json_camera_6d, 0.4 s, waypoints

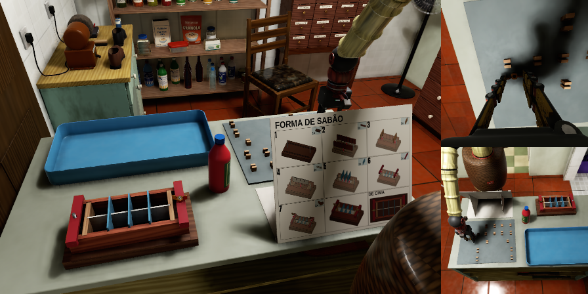R 371 -48 1133, -1 79 61, -98 10 -14, 41. Base. Camera 678, 1 -79 -61
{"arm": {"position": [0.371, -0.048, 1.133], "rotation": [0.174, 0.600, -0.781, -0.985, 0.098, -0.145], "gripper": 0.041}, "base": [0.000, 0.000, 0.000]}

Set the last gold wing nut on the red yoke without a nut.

{"arm": {"position": [0.371, -0.048, 1.132], "rotation": [0.174, 0.602, -0.779, -0.985, 0.099, -0.144], "gripper": 0.000}, "base": [0.000, 0.000, 0.000]}
